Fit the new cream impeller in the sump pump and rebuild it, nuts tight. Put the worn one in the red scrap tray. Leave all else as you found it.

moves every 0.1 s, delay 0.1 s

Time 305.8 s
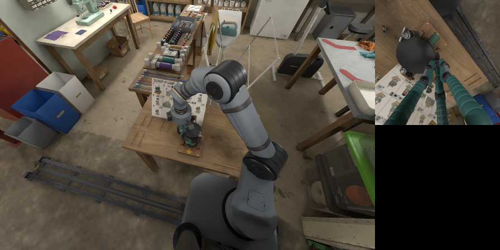C557 R490675355499600500463500407015e522562325 E515557

R500501502500560499500
R500500502500560499500
R501500503500559499500
R501500502500559500500
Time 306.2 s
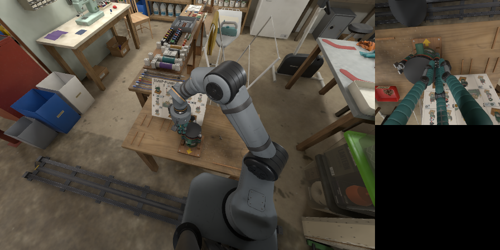C557 R489675355500600500405500470015e522562325 E515557

R501500502500559500500
R502500502500561500500
R502500502500560500500
R502500502501559500500e503501499
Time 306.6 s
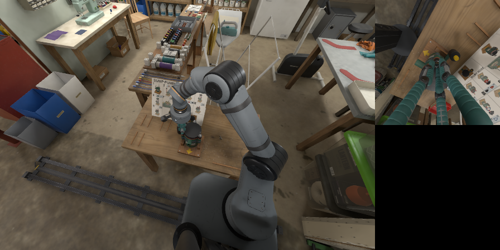C557 R489675356500600500416500555015e522562326 E515557

R502500501501560499500
R502500501500560499500
R502499500500559500500
R502499500501555499530
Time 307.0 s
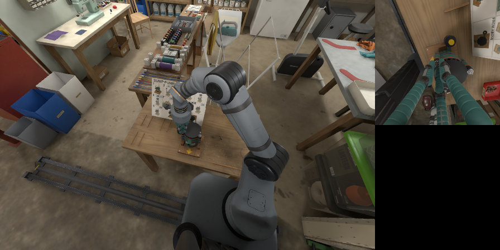C557 R490675356500600499490501599015e522563326 E515557

R502499500501536499500
hold
hold
hold
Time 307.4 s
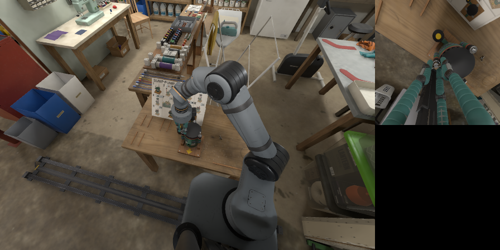C557 R490675356500600500541500591030e523563326 E515557

R499500500500500500500
R499500500500496500500
R499500499500476500500
R499500498500454500500
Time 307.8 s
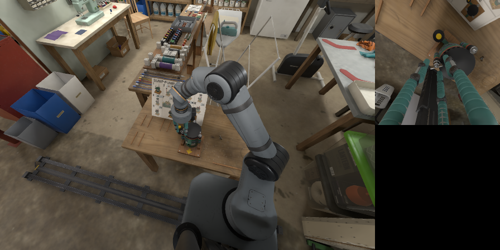C557 R490675356500600500539500592045e523563325 E515557

R499500499499443500500
R500500499499441500500
R500500500499441501500e503502500
R500500500500441501500
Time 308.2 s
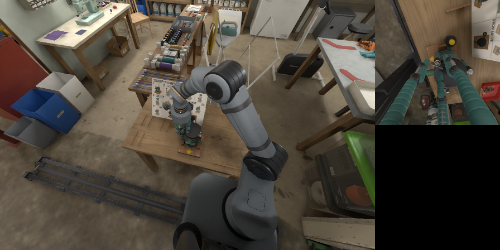C557 R490675356500600500465500594045e522562325 E515557

R501500500500442500500
R500500500500442500500
R499500500499442500500
R500500500499441500500
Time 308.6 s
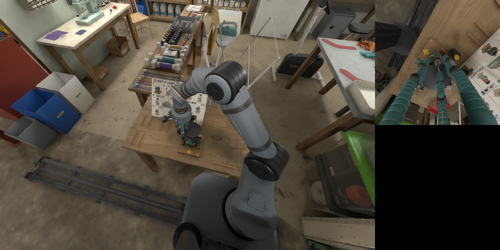C557 R490675356500600500406500534045e523562325 E515557

R501500500500441500500
R500500500500441501500
R500500500499441500500
R500500500499442500500
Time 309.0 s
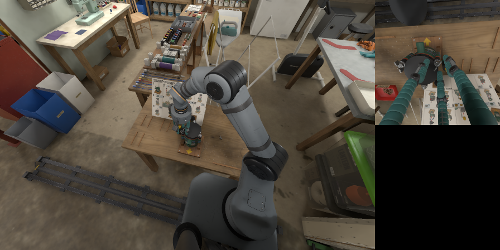C557 R490675356500600501414500449045e522562325 E515557

R500500500500442500500
R500500500500442500500
R500500500500442500500
R500500500499442500500
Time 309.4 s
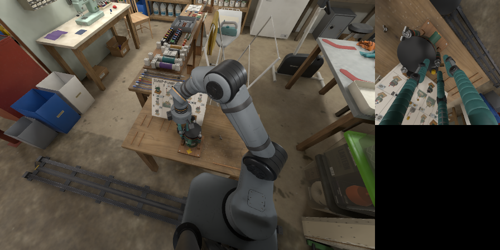C557 R490675356500600500484500401045e522562325 E515557

R500500500499441500500
R500500500500441500500
R500500500500441500500
R500500500500442500500e503502498
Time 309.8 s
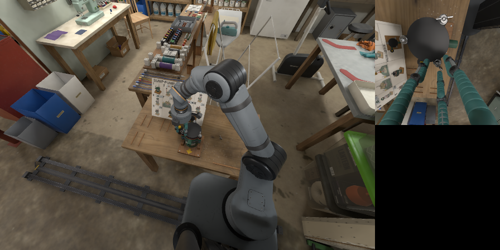C557 R490675356500600500565500424045e522561325 E515557

R501500500500442500500
R501500499500446500460
R500500499500466500460
R500500500499488500460
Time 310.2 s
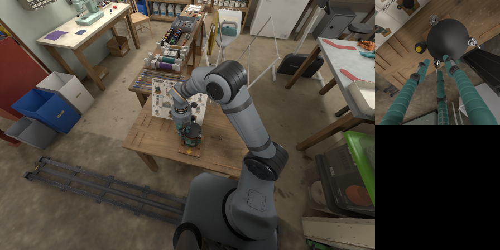C557 R490675356500600500600500499045e522562325 E515557

R500500500499498500460
hold
hold
R500500500501501500500
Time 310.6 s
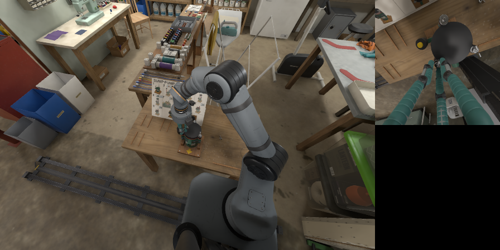C557 R490675355500600499599500510017e522562325 E515557

hold
hold
hold
hold
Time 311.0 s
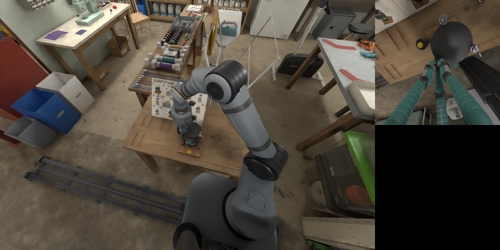C557 R490675355500600501600500510016e522562325 E515557

hold
R500499500499524500500
R500499500499549500500
R500499501500560500500
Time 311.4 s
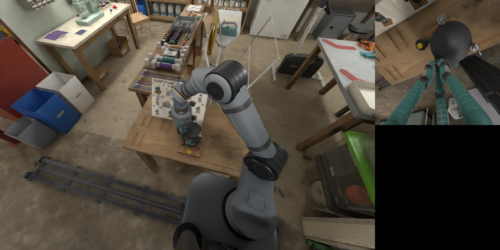C557 R490675355500600501600500497015e523562325 E515557

R500499501500559500500
R500499501500560500500
R500499501500559500500
R500499501500560500500
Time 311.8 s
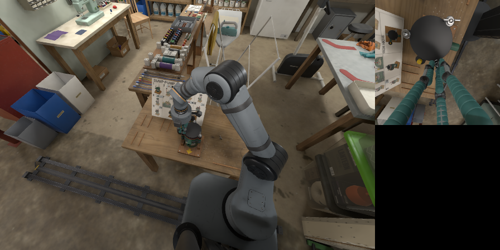C557 R490675355500600501561500421015e522562325 E515557

R500499502500560500500
R500499502500559500500
R500499502500560500500e503504500
R500499502500560500500
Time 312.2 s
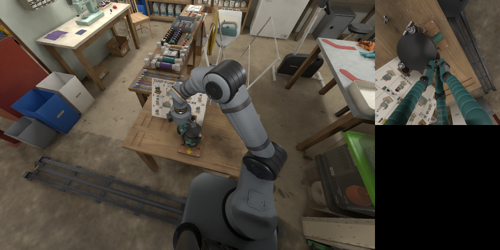C557 R490675355500600500478500403015e522562326 E515557

R501499502500559500500
R501499502501560500500
R501499502501560500500
R501499502501560500500
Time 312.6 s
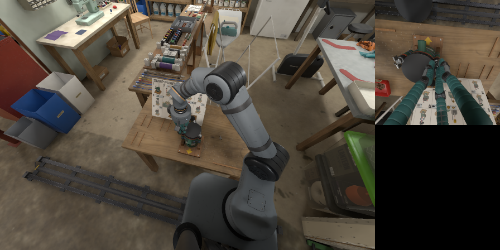C557 R490675356500600500411500455015e523563325 E515557

R501499501501560500500
R502499501501560499500
R502499501501559499500
R502499501501560499500
